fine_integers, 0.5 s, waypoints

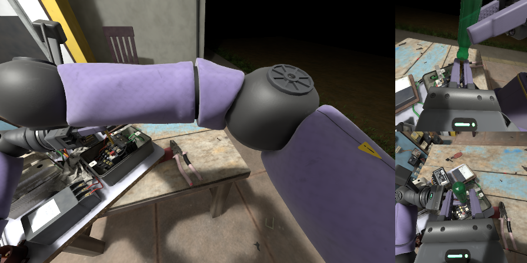R 491 210 783, 77 40 -50, 46 -89 -2, 31. L 496 219 720, 27 -96 0, -96 -27 0, 5. Camera 224 -4 935, 73 -6 -68, -8 -100 0
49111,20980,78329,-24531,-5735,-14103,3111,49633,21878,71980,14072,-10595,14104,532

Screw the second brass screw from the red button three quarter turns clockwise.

49250,20850,78400,-22396,-9180,-12803,3111,49608,21833,71970,14116,-10599,14199,44
